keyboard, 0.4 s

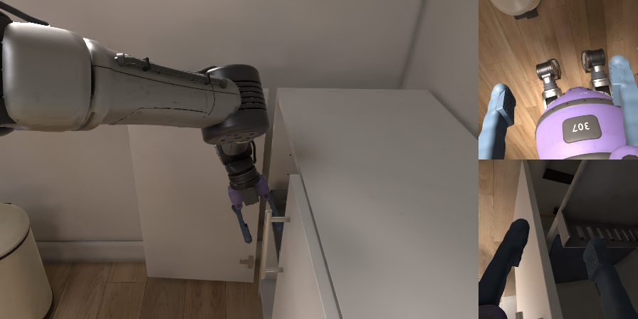R 77 653 692, 36 89 -29, 93 -33 15, 61. L -489 137 677, 0 100 0, 100 0 4, 100. Camera 755, 2 55 83, 100 -3 0

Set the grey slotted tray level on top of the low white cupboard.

R> d29 f33 s15 x10
